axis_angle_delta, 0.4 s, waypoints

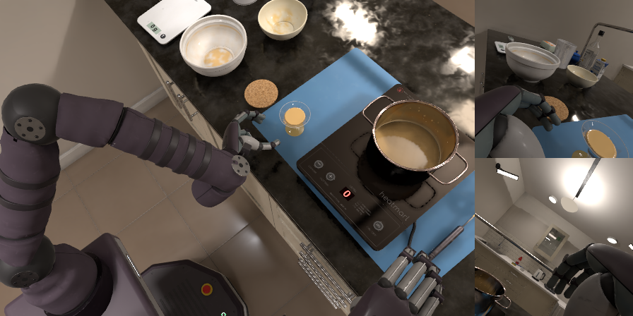R 608 -271 289, 76 11 -64, 64 9 77, 50, tips 15 9 140, 21 74 140, 4 74 140, -12 75 136, -27 77 121. L 672 151 71, 81 -12 -57, -14 -99 0, 66, tips 15 -2 140, 24 -82 141, 6 -83 140, -9 -32 70, -22 -32 62. Camera 440 -222 895, 14 40 -91, 79 -59 -14

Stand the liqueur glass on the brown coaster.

right position: 0.0 0.2 -0.1; rotation: -0.31 0.61 -0.73 0.6; gripper: 5.0; thumb: 0.0 0.0 0.0; index: 0.0 0.0 0.0; middle: 0.0 0.0 0.0; ring: 0.0 0.0 0.0; little: 0.0 0.0 0.0
left position: 0.0 0.0 0.0; rotation: 0.22 -0.95 -0.23 0.3; gripper: 6.6; thumb: 0.0 0.1 0.0; index: 0.0 0.0 0.0; middle: 0.0 0.1 0.0; ring: 0.0 0.0 0.0; little: 0.0 0.0 0.0
